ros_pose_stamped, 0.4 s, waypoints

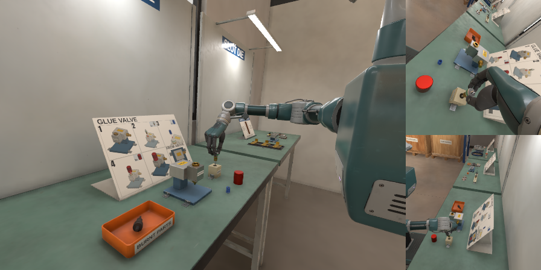R 521 -306 115, 0 0 -100, 17 99 0, 16, tips 16 30 124, 24 61 125, 7 61 125, -10 41 56, -22 42 51. Base. Camera 157 412 339, 51 -84 -18, -85 -53 5
pose: {position: {x: 0.5212, y: -0.3062, z: 0.1155}, orientation: {x: 0.085, y: 0.996, z: 0.001, w: 0.002}}
gripper: {position: 0.0160}
thumb: {thumb_x: 0.0156, thumb_y: 0.0301, thumb_z: 0.1244}
index: {index_x: 0.0236, index_y: 0.0611, index_z: 0.1254}
middle: {middle_x: 0.0065, middle_y: 0.0611, middle_z: 0.1254}
ring: {ring_x: -0.0097, ring_y: 0.0414, ring_z: 0.0562}
little: {little_x: -0.0217, little_y: 0.0416, little_z: 0.0508}
base: {forward: 0.0000, left: 0.0000, turn_left: 0.000}

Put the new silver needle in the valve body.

pose: {position: {x: 0.5163, y: -0.2656, z: 0.1873}, orientation: {x: 0.085, y: 0.996, z: 0.001, w: 0.001}}
gripper: {position: 0.0009}
thumb: {thumb_x: 0.0175, thumb_y: 0.0501, thumb_z: 0.1174}
index: {index_x: 0.0218, index_y: 0.0501, index_z: 0.1215}
middle: {middle_x: 0.0055, middle_y: 0.0511, middle_z: 0.1214}
ring: {ring_x: -0.0105, ring_y: 0.0433, ring_z: 0.0554}
little: {little_x: -0.0214, little_y: 0.0417, little_z: 0.0506}
